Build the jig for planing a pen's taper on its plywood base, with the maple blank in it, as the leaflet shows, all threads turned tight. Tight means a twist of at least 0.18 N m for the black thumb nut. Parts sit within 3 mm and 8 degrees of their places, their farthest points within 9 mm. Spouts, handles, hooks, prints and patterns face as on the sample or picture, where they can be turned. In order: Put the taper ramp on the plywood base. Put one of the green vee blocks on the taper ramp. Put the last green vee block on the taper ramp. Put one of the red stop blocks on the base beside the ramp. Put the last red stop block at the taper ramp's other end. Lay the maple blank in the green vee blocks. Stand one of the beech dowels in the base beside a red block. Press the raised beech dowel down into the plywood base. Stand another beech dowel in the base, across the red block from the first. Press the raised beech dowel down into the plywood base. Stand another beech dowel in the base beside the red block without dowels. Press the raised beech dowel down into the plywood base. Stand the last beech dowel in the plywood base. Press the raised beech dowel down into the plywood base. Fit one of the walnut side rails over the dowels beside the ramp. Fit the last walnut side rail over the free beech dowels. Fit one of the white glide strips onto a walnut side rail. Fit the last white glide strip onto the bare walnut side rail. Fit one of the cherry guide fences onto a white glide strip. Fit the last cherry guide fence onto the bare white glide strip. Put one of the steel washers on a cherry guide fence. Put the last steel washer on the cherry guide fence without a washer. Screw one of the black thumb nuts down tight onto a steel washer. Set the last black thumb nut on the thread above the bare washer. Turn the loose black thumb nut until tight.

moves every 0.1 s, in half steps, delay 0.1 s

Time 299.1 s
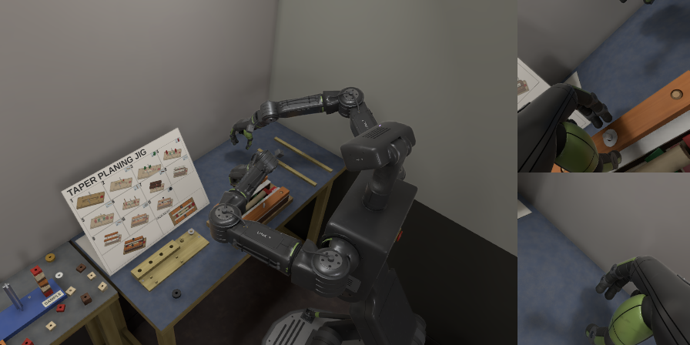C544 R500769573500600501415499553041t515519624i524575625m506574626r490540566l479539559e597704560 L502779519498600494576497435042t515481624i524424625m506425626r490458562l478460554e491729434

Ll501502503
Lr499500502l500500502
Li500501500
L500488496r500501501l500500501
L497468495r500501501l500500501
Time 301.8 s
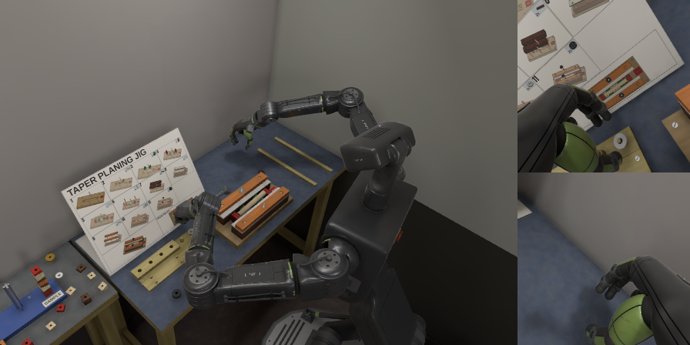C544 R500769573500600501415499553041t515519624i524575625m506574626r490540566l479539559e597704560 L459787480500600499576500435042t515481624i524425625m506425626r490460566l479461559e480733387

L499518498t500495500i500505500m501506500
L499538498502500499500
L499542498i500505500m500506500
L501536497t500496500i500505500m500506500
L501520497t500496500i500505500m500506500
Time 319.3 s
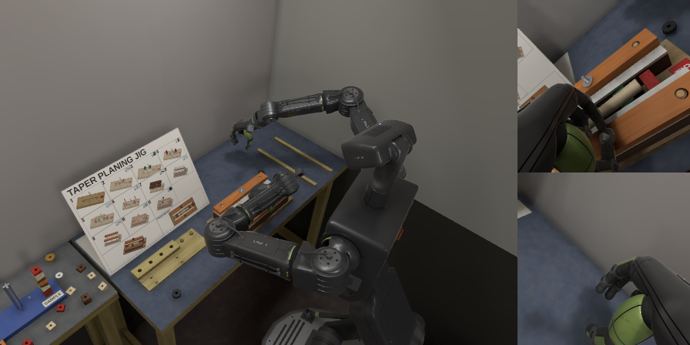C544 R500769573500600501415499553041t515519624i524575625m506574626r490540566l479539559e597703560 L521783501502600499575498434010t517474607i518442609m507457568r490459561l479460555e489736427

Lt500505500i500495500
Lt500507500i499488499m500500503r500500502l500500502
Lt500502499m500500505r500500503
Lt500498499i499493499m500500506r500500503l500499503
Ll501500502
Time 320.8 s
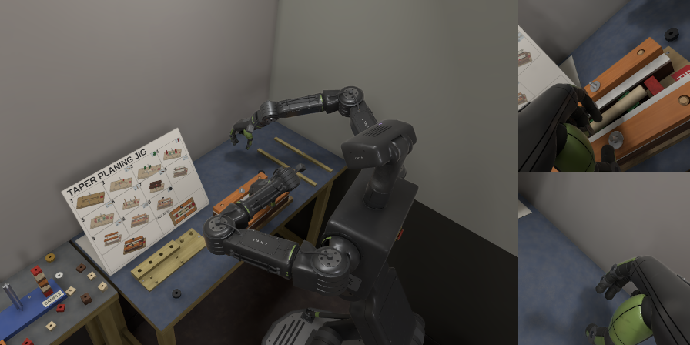C544 R500769573500600501415499553041t515519624i524575625m506574626r490540566l479539559e597703560 L521778501502600499575498434019t517477606i517429608m507457574r490460566l478461559e488733427

Lt500501502i499499503m500500502
Lt501506510i500491512m499498514
Lt501519517i501478517m498483537
Lt499530515i503470513m499460547
Lt499528507i506476504m500447536
Lt498518501i506488500m502457516
Lt498508499i504497499m501473502
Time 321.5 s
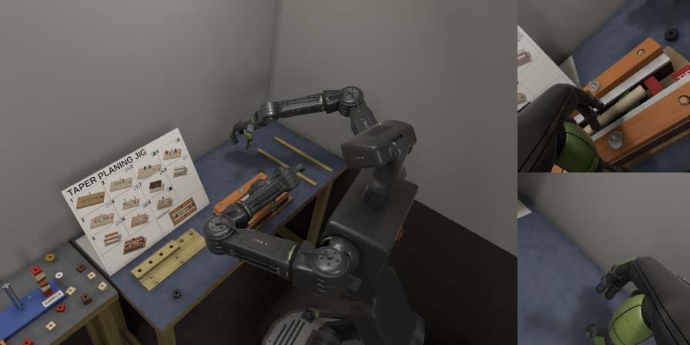C544 R500769573500600501415499553041t515519624i524575625m506574626r490540566l479539559e597703560 L521778501502600499575498434080t517505624i519398625m505423623r490460566l479461560e488733427

Lm501486499
Lm500493500
Lm500497500
L497498495t500490501i500507501m500507500
L487498482t500483501i500516501m500512500
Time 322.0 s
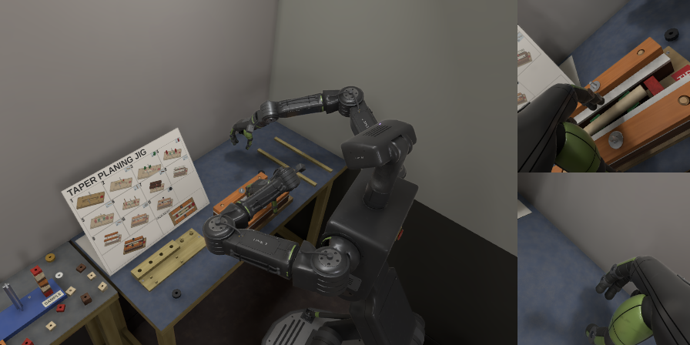C544 R500769573500600501415499553041t515519624i524575625m506574626r490540566l479539559e597703560 L521778501502600499575498434096t515512623i523395624m506394625r490460566l479461560e488733427

L475498465t500484501m500512500
L459498446t500487500i500512500m500512500e474492439
L446498432t500488500i500512500m500512500e471492419
L439498425t500492500i500510500m500512500e472494403
L437498421t500494500i500505500m500506500e480496395
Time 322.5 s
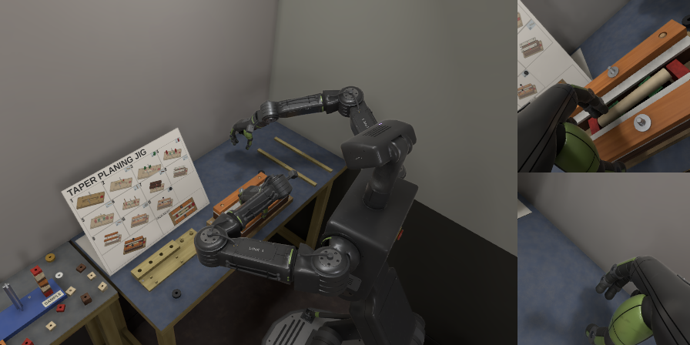C544 R500769573500600501415499553041t515519624i524575625m506574626r490540566l479539559e597703560 L511778488502600499575498434060t515489624i523417625m506413625r490460566l479461560e481732408

L436498419i500503500m500505500e486492390
L437498421501498502500t500498500m500501500e493492386
L437498421t500494500i500504500m500503500r500500497l500500498e503492388
L437496421t500499500i500501500m500501500r499500500l500501500e511488387
L437500421t500495500i500503500m500504500r500500498l500500499e520488391
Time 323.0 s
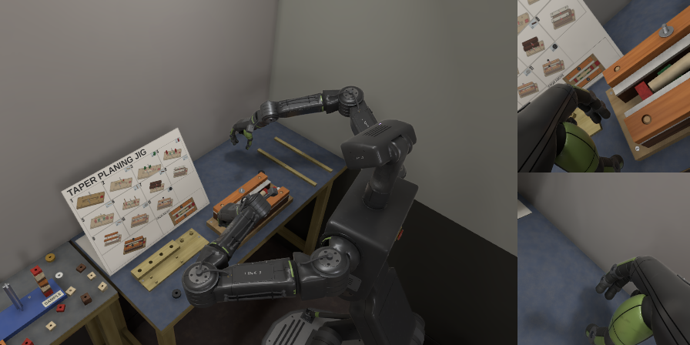C544 R500769573500600501415499553041t515519624i524575625m506574626r490540566l479539559e597703560 L493778467501600499576499435048t515483624i523422625m506420625r490460565l479460559e481729377

L437500421t500503500i500499500m500501500r500500501l500500501e528486394
L436500419t500502500
L437502421
L438510423501500502500
L439518425
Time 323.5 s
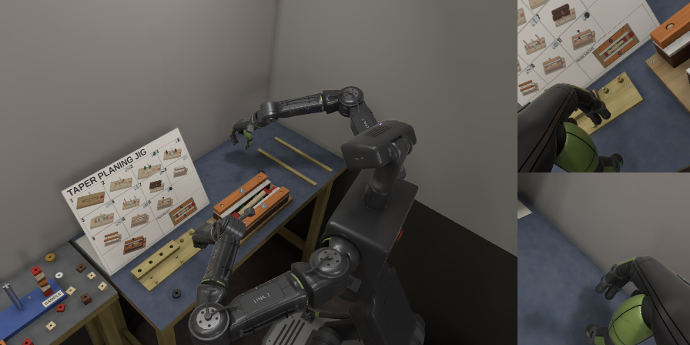C544 R500769573500600501415499553041t515519624i524575625m506574626r490540566l479539559e597703560 L476778447501600499576498435048t515485624i523422625m506421625r490460566l479461559e489727354

L439524425
L441528426
L446528430
L449526438
L463524453501500502500
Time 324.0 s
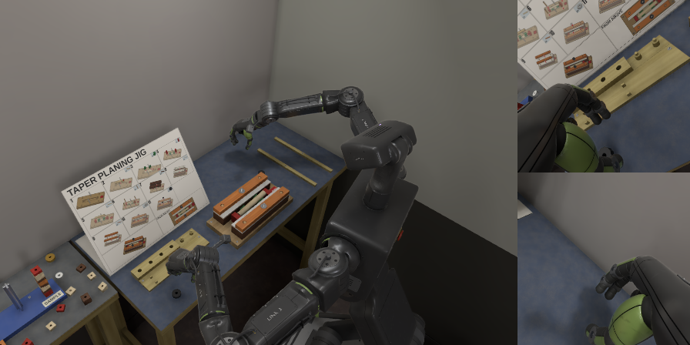C544 R500769572500600502415499553041t515519624i524575625m506574626r490540566l479539559e596703560 L458786424501600499576499435049t515485624i523422625m506421625r490460566l479461560e501725336

L479522470
L491510486
hold
hold
L504498503
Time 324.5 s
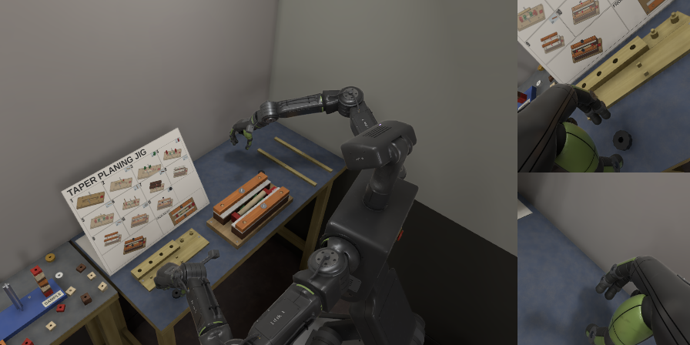C544 R500769572500600502415499553041t515519624i524575625m506574626r490540566l479539559e596703560 L453790419500600499576499435049t515485624i523422625m506421625r490460566l479461560e503725335

hold
L503508501t500495500i500505500m500505500
L505526502
L506540504i500505500m500505500
L504540503t500496500i500505500m500505500
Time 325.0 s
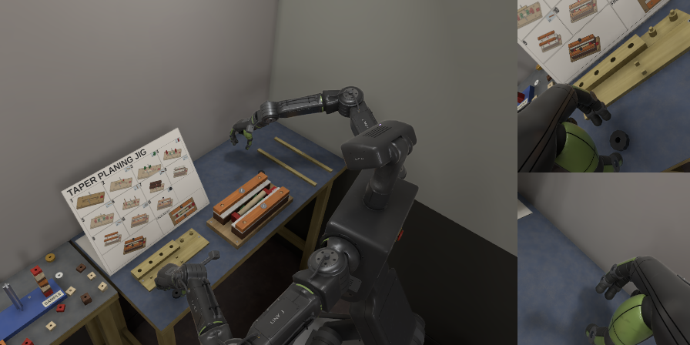C544 R500769572500600502415499553041t515519624i524575625m506574626r490540566l479539559e596703560 L454794419500600499576499435041t515481624i523426625m506425625r490460566l479461560e502727336

L503530501t500496500i500505500m500505500
L502512499i500505500m500505500
Lt500496500i500505500m500505500
Lt500496500i500505500m500505500
Lt500496500i500505500m500505500
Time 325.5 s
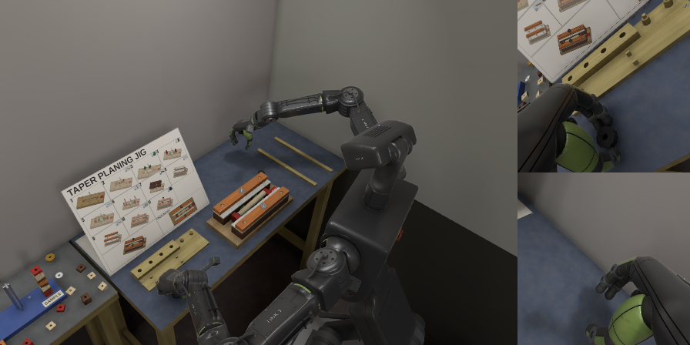C544 R500769572500600502415499553041t515519624i524575625m506574626r490540566l479539559e596703560 L454800420500600499576499435028t515476624i523433625m506433625r490460566l479461560e501728337

Lt500496500i500505500m500505500
Lt500499500i500501500m500501500
Lt500495499i500502499m500502499
Lt500490497i500503498m500503498r500500497l500500497
Lt501489497i500504498m500504498l501500497
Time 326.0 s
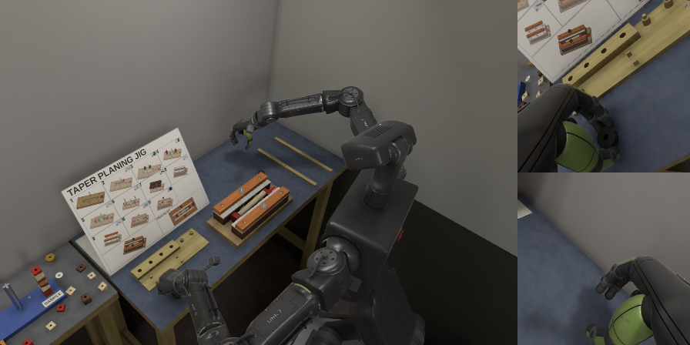C544 R500769572500600502415499553041t515519624i524575625m506574626r490540566l479539559e596703560 L454800420500600499576499435024t515474624i524436625m506435625r490460565l479461559e501728337

Lt501489498i499505499m500505498r500500497
Li499506499m500506498r500500497l501499498
Lr500500497l501500498
Ll500500498
L503498501r500500497l500500498
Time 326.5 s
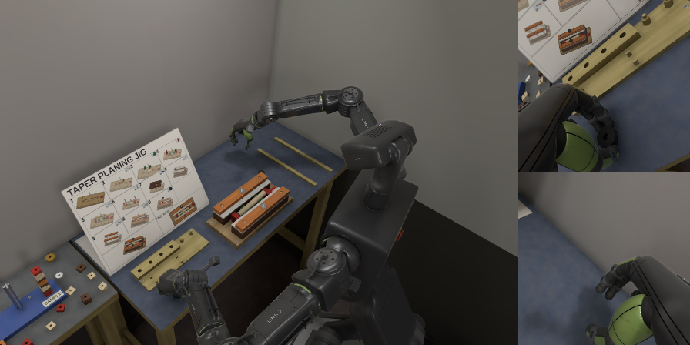C544 R500769572500600502415499553041t515519624i524575625m506574626r490540566l479539559e596703560 L454800420500600499576499435023t516474625i524437625m506436625r490460561l479460555e501728337

L504498503
Lr500499497l500499498
hold
hold
L507482506t500489497r499499499l500499498
L513466514
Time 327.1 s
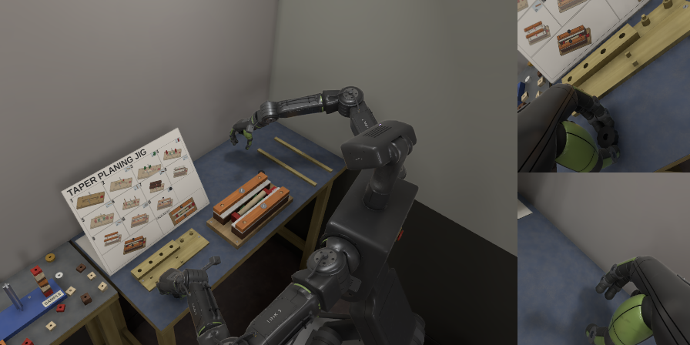C544 R500769572500600502415499553041t515519624i524575625m506574626r490540566l479539559e596703560 L454799420500600499576499435023t516474625i524437625m506436625r490459557l479459552e501728337

L527452529e491490509
L541446545500498500500r500498499e483492517
L549440554e478494524
L552436560500498500500e472498531
L552436560e467496542
